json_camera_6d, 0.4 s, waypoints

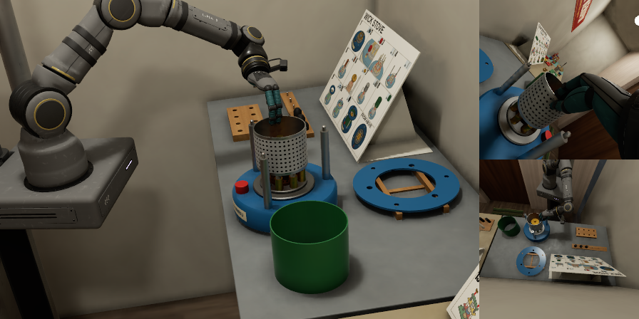R 75 -88 1325, 15 99 3, 15 1 -99, 0, tips 13 36 105, 20 47 105, 5 45 106. Base. Camera 734, -10 -88 -46
{"arm": {"position": [0.075, -0.088, 1.325], "rotation": [0.977, -0.152, 0.148, 0.151, 0.009, -0.989], "gripper": 0.000, "thumb": [0.013, 0.036, 0.105], "index": [0.020, 0.047, 0.105], "middle": [0.005, 0.045, 0.106]}, "base": [0.000, 0.000, 0.000]}

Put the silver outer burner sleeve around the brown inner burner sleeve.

{"arm": {"position": [0.078, -0.053, 1.343], "rotation": [0.977, -0.153, 0.148, 0.151, 0.008, -0.988], "gripper": 0.000, "thumb": [0.014, 0.055, 0.097], "index": [0.018, 0.038, 0.102], "middle": [0.005, 0.035, 0.100]}, "base": [0.000, 0.000, 0.000]}
